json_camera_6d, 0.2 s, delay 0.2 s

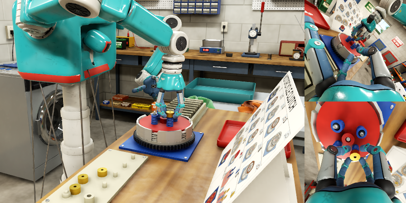R 55 35 897, -2 96 28, 63 23 -75, 33, tips 0 -23 123, 23 0 123, 0 23 123, -23 0 123. L 24 -41 1096, 27 26 -93, 3 -96 -26, 12, tips 0 13 123, 96 0 109, 0 -13 123, -93 0 111. Base. Camera 1242, 2 -96 -28
{"right": {"position": [0.055, 0.035, 0.897], "rotation": [0.780, -0.159, 0.606, 0.626, 0.228, -0.746], "gripper": 0.033, "thumb": [0.000, -0.023, 0.123], "index": [0.023, 0.000, 0.123], "middle": [0.000, 0.023, 0.123], "ring": [-0.023, 0.000, 0.123]}, "left": {"position": [0.024, -0.041, 1.096], "rotation": [0.964, -0.045, 0.263, 0.027, -0.964, -0.264], "gripper": 0.012, "thumb": [0.000, 0.013, 0.123], "index": [0.096, 0.000, 0.109], "middle": [0.000, -0.013, 0.123], "ring": [-0.093, 0.000, 0.111]}, "base": [0.000, 0.000, 0.000]}

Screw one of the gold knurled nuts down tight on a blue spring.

{"right": {"position": [0.055, 0.035, 0.898], "rotation": [0.080, -0.273, 0.959, 0.997, 0.042, -0.071], "gripper": 0.028, "thumb": [0.000, -0.019, 0.123], "index": [0.018, 0.000, 0.123], "middle": [0.000, 0.019, 0.123], "ring": [-0.018, 0.000, 0.123]}, "left": {"position": [0.024, -0.041, 1.096], "rotation": [0.964, -0.045, 0.263, 0.027, -0.964, -0.263], "gripper": 0.012, "thumb": [0.000, 0.012, 0.123], "index": [0.096, 0.000, 0.109], "middle": [0.000, -0.013, 0.123], "ring": [-0.096, 0.000, 0.108]}, "base": [0.000, 0.000, 0.000]}
